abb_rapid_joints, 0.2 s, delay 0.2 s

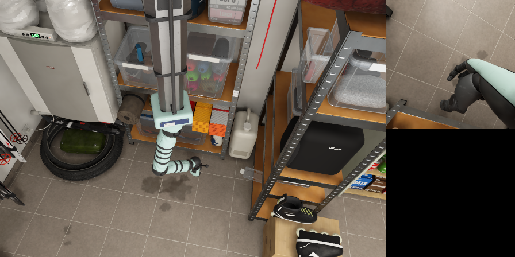R joints 71 -21 83 -11 -53 153, 123 -213 321, 61 -42 -67, -55 38 -74, 32, tips 15 14 125, 23 78 126, 5 43 75, -11 40 66, -27 37 60. Torso joints 128. Base. Camera -906 119 2341, 57 -14 -81, -21 -98 3
MoveAbsJ [71.2,-20.6,82.7,-10.7,-52.9,152.7], vmax, fine, tool0;
g_MoveTo 31.8;
Set_thumb [15.2,13.9,124.5];
Set_index [23.3,78.3,125.6];
Set_middle [5.0,43.2,74.6];
Set_ring [-11.3,40.2,66.3];
Set_little [-27.0,37.4,60.0];
Set_torso [128.0];
Set_base [0.0,0.0,0.0];

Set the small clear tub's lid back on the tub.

MoveAbsJ [71.3,-20.9,83.7,-10.9,-53.6,152.9], vmax, fine, tool0;
g_MoveTo 31.9;
Set_thumb [15.3,13.8,124.5];
Set_index [23.1,78.9,125.3];
Set_middle [5.0,43.1,74.6];
Set_ring [-11.3,40.2,66.6];
Set_little [-27.0,37.4,60.1];
Set_torso [84.8];
